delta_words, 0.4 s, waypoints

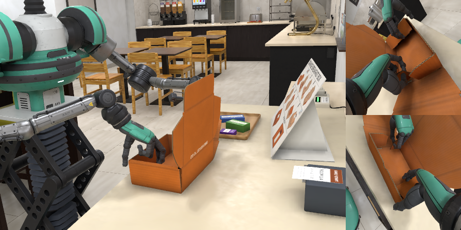R -114 435 1004, -8 100 0, 99 8 13, 84, tips 15 -2 125, 24 97 125, 6 97 126, -10 41 64, -22 40 57. L 49 456 1139, 11 98 -13, 37 8 93, 0, tips 19 -40 106, 25 -56 109, 6 -46 62, -10 -43 56, -22 -42 51. Base. Camera 495, -2 28 96, 100 5 0

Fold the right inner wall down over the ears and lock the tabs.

R left 8 down 3 near 9 tipaway 1 ccw 12 tipright 3 open 3t500498499i500500500m500501500r500500502l501499502 L left 1 down 3 near 1 tipaway 0t501483487i496510493m500501501r500501500l500500500 B500500500
